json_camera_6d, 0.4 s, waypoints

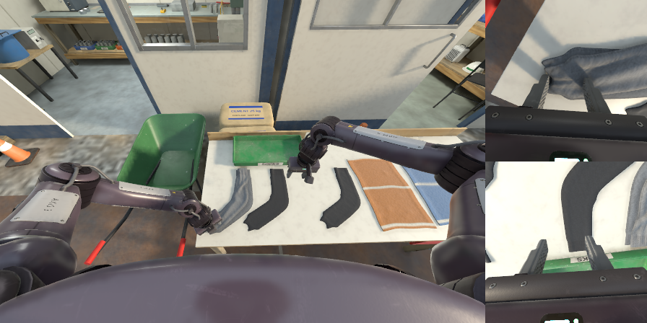R 236 62 715, 0 51 86, -100 -3 2, 55. L -137 305 762, 10 52 85, 82 -53 22, 50. Base. Head 0 54. Camera 1637, 0 -58 -81
{"right": {"position": [0.236, 0.062, 0.715], "rotation": [-0.034, 0.861, -0.507, -0.999, -0.029, 0.018], "gripper": 0.055}, "left": {"position": [-0.137, 0.305, 0.762], "rotation": [-0.563, -0.672, 0.481, 0.820, -0.527, 0.224], "gripper": 0.050}, "base": [0.000, 0.000, 0.000], "head": [-0.001, 0.948]}

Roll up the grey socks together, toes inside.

{"right": {"position": [0.236, 0.062, 0.715], "rotation": [-0.034, 0.861, -0.507, -0.999, -0.029, 0.018], "gripper": 0.055}, "left": {"position": [-0.136, 0.307, 0.764], "rotation": [-0.563, -0.672, 0.481, 0.820, -0.528, 0.223], "gripper": 0.050}, "base": [0.000, 0.000, 0.000], "head": [-0.001, 0.949]}
